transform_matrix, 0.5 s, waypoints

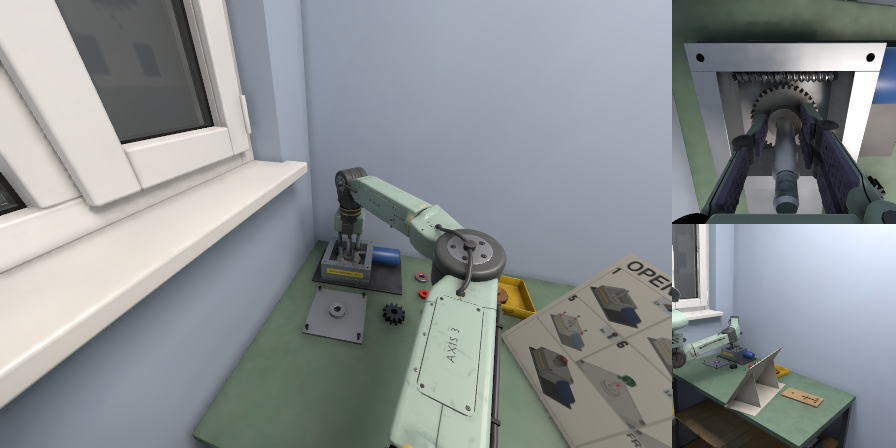R 827 167 68, 0 0 -100, 9 -100 0, 33. Base. Camera 242 27 537, 82 26 -51, 30 -95 0
matrix: 0.996 0.086 -0.002 0.827 0.086 -0.996 0.000 0.167 -0.002 0.000 -1.000 0.068; gripper: 0.033
base: 0.000 0.000 0.000

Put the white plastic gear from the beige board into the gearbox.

matrix: 0.996 0.091 0.003 0.827 0.091 -0.996 -0.002 0.167 0.003 0.003 -1.000 0.068; gripper: 0.046
